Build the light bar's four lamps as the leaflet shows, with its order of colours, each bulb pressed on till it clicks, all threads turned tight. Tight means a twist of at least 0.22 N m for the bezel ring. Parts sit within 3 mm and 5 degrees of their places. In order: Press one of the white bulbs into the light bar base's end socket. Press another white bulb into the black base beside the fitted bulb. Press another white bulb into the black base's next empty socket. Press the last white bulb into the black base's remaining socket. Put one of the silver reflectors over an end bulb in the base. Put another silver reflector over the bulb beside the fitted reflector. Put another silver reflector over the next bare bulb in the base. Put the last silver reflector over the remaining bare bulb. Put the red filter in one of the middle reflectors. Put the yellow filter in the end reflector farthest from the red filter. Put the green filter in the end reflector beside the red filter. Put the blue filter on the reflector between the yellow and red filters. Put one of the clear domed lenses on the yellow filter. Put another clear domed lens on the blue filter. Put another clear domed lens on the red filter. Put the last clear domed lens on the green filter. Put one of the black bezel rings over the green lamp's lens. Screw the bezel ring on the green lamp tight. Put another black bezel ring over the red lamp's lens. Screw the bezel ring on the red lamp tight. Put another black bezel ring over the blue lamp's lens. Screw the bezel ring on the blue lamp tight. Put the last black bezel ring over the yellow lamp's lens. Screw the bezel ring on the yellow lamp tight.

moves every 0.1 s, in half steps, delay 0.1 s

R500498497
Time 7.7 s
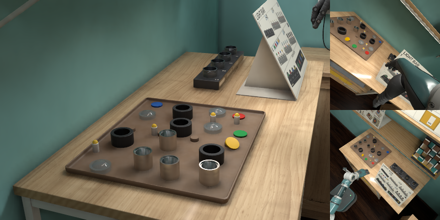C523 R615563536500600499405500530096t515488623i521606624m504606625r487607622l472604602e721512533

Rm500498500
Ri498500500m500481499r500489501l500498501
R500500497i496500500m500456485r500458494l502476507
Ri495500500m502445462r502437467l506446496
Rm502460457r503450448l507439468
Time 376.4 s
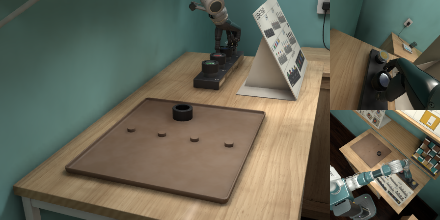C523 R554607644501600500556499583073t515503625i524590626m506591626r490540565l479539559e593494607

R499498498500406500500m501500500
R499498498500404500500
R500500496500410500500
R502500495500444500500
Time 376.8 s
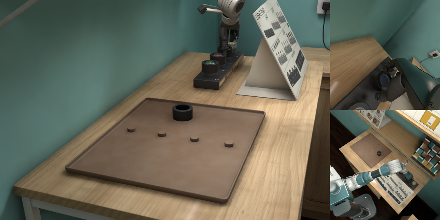C523 R553607644500600500491500600073t515503625i524590626m507591626r490540566l479539560e598487606

R503500497500478500500
hold
hold
Rt500502500i500498500m500497500
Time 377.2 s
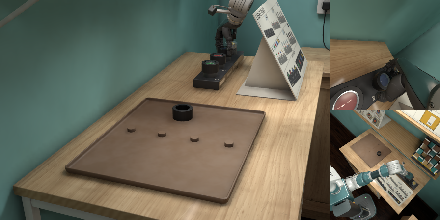C523 R553607644501600500474500596073t515503625i524590626m507591626r490540566l479539560e599486607

Rt500504500i500496500m500495500
Rt500504500i500496500
Rt500504500i500496500m500495500
Rt500504500i500495500m500495500
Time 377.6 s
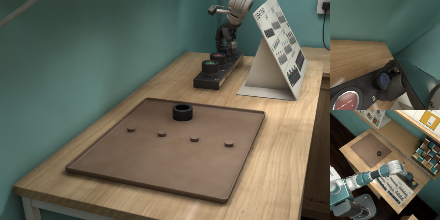C523 R553607644500600500474500597064t515507625i524586626m507585626r490540566l479539560e599486607

Rt500504500i500495500m500495500
Rt500504500i500495500m500495500
Rt500504500i500495500m500495500
Rt500499500i500495500m500499500
Ri500498500
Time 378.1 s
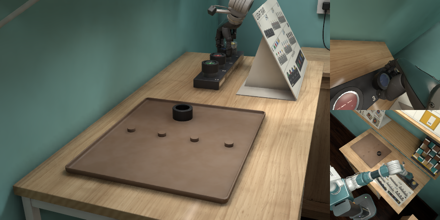C523 R553607644500600500474500597054t515511625i524579626m507580626r490540566l479539560e599486607

Rt500505500i499499500m500497499
Rt500510499i499496499m500495498r500501498l500500498
R503498497500502500500t500511499i499495499m500494498r500500497
R503498497500514500500t500510499i499494499m499493499r500500497l501500497
R504498498500528500500r500500497
R504498498500534500500r500500497l501501497
R504498498500534500500m500493499r500500497
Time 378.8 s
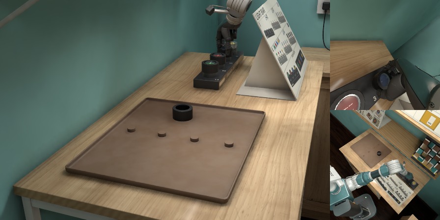C523 R553607644500600500487500599052t515512624i524578625m506579625r490540562l479539556e597487606

R504498498500534500500
R506498498500532500500r500501497l500500498
R506498498500522500500
hold
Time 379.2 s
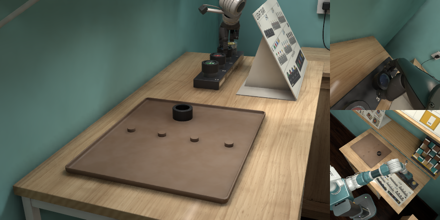C523 R553607644500600500510500600052t516511624i524578625m506579625r490541558l479540553e595489605

Rt499510499i500494500m500494499r500501498l500501498
hold
R504498498500506500500t499513499m500493499r499501499
R504498500502544499500t499519498i499491499m500490498r499502500l500501500e491528508
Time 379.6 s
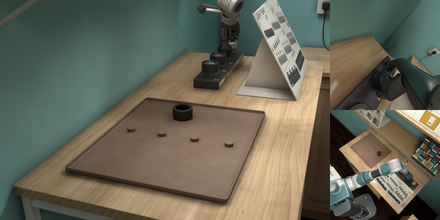C523 R554607644500600500513500599052t516511624i524578626m507579625r490542556l478541551e595489605

R506498498500578500500i499490499l500501500
R505498496500562500500t499521497i498490498m499490497r500501499
R503498497500526500500
hold
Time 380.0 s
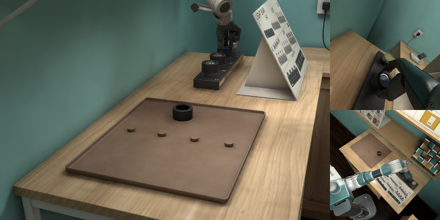C523 R554607644500600500550500587051t515511624i524577625m506578625r490543556l478542551e593494607

hold
R506498498500542500500
R506498498500580500500
R505498496499566498500
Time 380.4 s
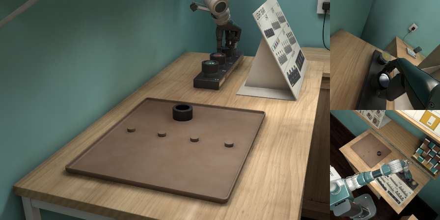C523 R554607644500600500572500569051t515511624i524577625m506578625r490543556l478542551e590498607

hold
R505498496500504500500
hold
Rt499516498i499493499m500493499
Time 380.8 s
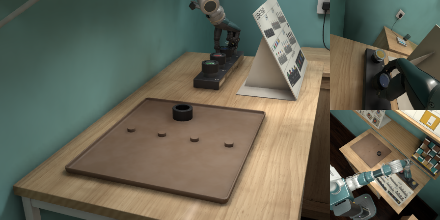C523 R554607644500600500580500560052t515511624i524577625m506578625r490543556l478542551e590500607

Rt500505500i500498500m500498500
Rt500499500i500501500m500501500
Rt500499500i500501500m500501500
Rt499499500i499502500m500502500
Rt499498500i500502500m500503500
Rt499495500i500507500m500507500r500499501l500499501
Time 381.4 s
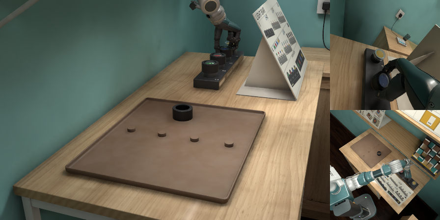C523 R554607644500600500580500560056t516508624i524579625m506580625r490543556l478542551e589500607

Rt499492500i500511500m500510500r500499502l500500503
Rt499495500r500498506l501498505
Rt500499500r500499504l500499503
R501498497500498500500i500501500r500497504l501498504
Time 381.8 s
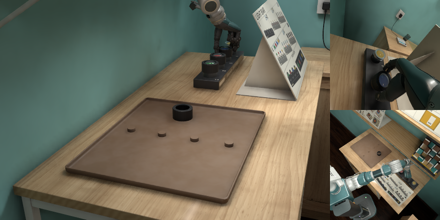C523 R554607644500600500580500561073t515502625i524590625m506590625r490541560l478540555e589500607

R499498498500484500500r500498503
R499498498500466500500t500501500r500499503l501499503
R499496498500440500500
R499496498501418502500r500501502
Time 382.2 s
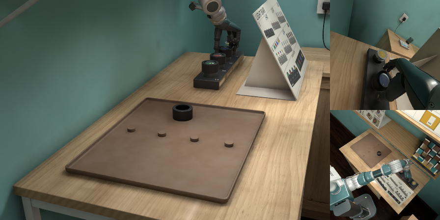C523 R554607644500600500568500573072t515503625i524590625m506590625r490539564l479539558e591496607

R499498498501408502500l500500501
R499498498500406500500e521466498
R499498498500404500500
R501500497501412502500r500500501
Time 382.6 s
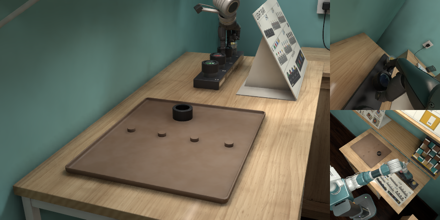C523 R553607644500600500509500600072t515503625i524590625m506590625r490540565l479539560e596488606

R503500497501444502500
R503500497500478500500
hold
hold
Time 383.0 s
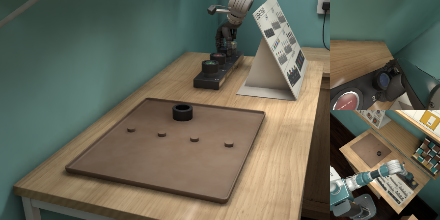C523 R553607644500600500475500597072t515503625i524590625m506590625r490540566l479539560e598486606

R501498497t500502500i500498500m500497500
R501498497t500504500i500495500m500495500
Rt500504500m500495500
Rt500504500i500495500m500495500
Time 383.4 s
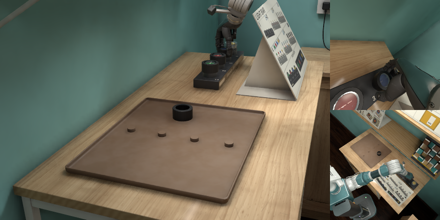C523 R553607644500600500475500597066t515506625i524587625m506587625r490540566l479539560e598486606

Rt500504500i500495500m500495500
Rt500504500i500495500m500495500
Rt500504500i500495500m500495500
Rt500504500i500495500m500495500
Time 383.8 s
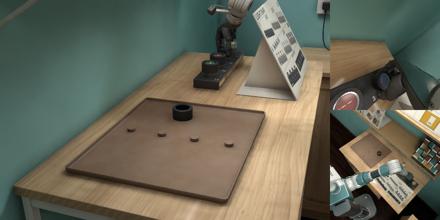C523 R553607644500600500475500597056t515510625i524581625m506581625r490540566l479539560e598486606

Rt500499500i500495500m501500500
Rt500501500i500499500m500499500
Rt500506500i499498500m500497499r500501499l500500499
Rt500511499i499497499m500494498r500500497l501500497
R501498497500502500500t500511499i499496499
R503498497500514500500t500511499i500494499m500494499r500500497l501501497
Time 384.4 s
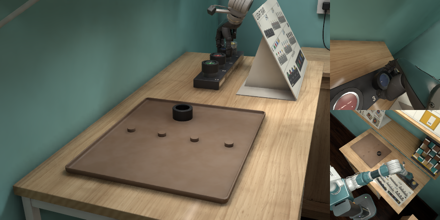C523 R553607644500600500476500597053t515511624i524579625m506580625r490540564l479539557e598486606

R504498498501526502500r500500497l501501497
R504498498500534500500t501510499r500500497
R504498498500536500500r500500497l500500498
R504498498502536499500
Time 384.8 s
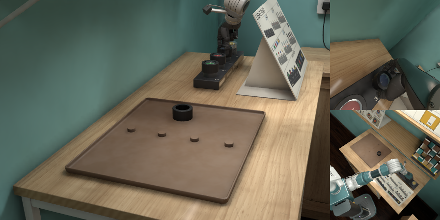C523 R553607644500600500497500600052t515512624i525578625m506579625r490540560l479540554e595487605

R506498498502532499500i499495500r500501497l500500498
R506498498500520500500
hold
Rr499501499l500501499
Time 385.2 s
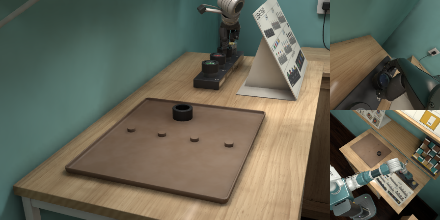C523 R554607644500600500512500599052t516512624i525578626m506579625r490541558l479540552e594488605

hold
R504498498500508500500t500513499i499493499m500493499r500501499
R504498500500544500500t500519498i498490499m499490498r500501499l500501499
R506498499500578500500
R505500496499562498500t500521497i498490499m500490498r500501499
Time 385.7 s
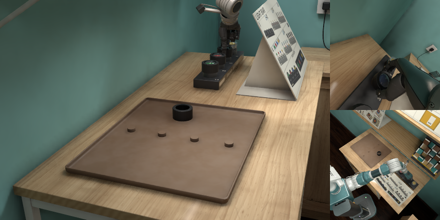C523 R554607644499600500532500595052t516511624i524577626m506578625r490542556l478541551e592492605

R505500496499526498500t500522497
R505498496
hold
R506500498500506500500
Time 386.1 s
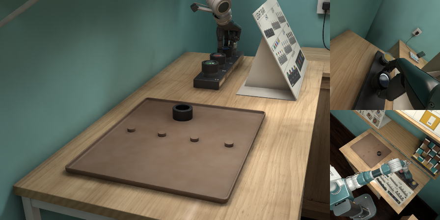C523 R554607644500600500550500586051t515512624i524577626m507578626r490543556l478542551e591493605

R506498498500544500500
R506498498500578500500
R505500496500562500500
R505500496500526500500t503521497
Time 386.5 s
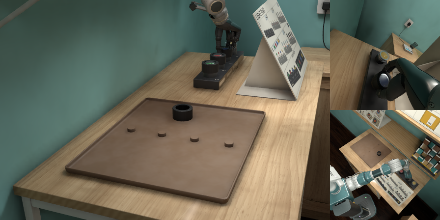C523 R554607644500600500577500564051t513512624i525577626m507578626r490543556l478542551e589499606

R507498495500506500500
Rt506521497m499489497
Rt505516498i498493499m499492498
Rt501505500i499498500m500497500
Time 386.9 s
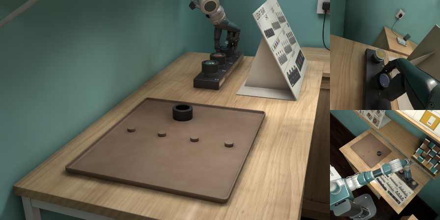C523 R554607644500600500580500560051t513511624i525577626m507578625r490543556l478542551e589499606

Rt499500500i500501500m500501500
Rt499499500i500501500m500502500
Rt499499500i500502500m500503500
Rt499498500i500502500m500503500
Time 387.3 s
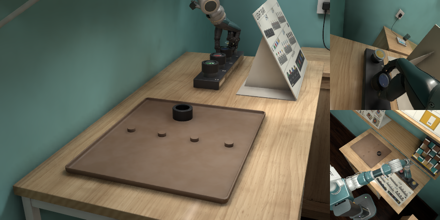C523 R554607644500600500580500560055t513509624i525579626m507580626r490543556l478542551e589499606

Rt500496500i500507500m500506500r500499501l500499501
Rt501495500i499508500m500507500r500497503
Rt502497500r500498506l501498505
Rt502501500
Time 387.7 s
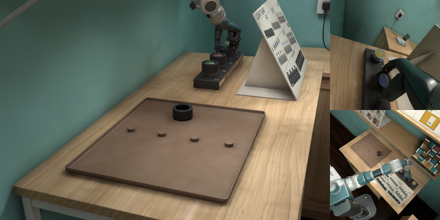C523 R554607644500600500580500560067t513505624i525586626m507587626r490540558l478541552e589499606

R501496497m499500500r500500503
R502482499r500500502l500500502e507500506
R502468499r500500502l500500502
R502460499r500500502
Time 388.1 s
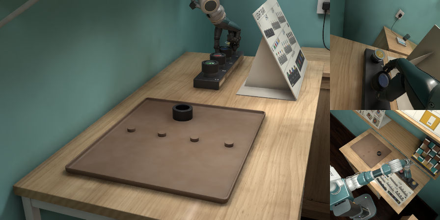C523 R554605644500600500580500560066t515506624i524588626m506587626r490540563l479539556e590497607

R504464498r500500502l500500502
R501476497r500500502
Rl500500502
hold
